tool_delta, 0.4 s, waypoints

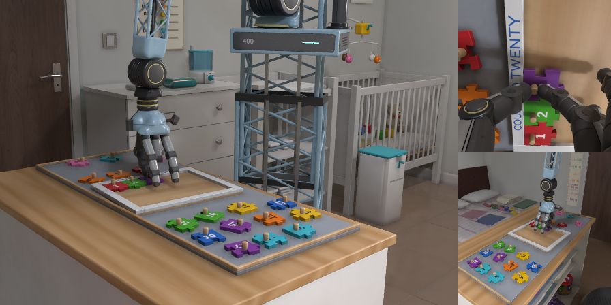R -223 432 1555, 0 100 0, 59 0 -81, 6, tips 0 -16 175, 30 95 176, 0 13 178, -30 95 176. Base. Camera 480, 0 24 97, 100 -1 0

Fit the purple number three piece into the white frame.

R500500500500500500502t500499500i500500500m500501500r500500500 B500500500
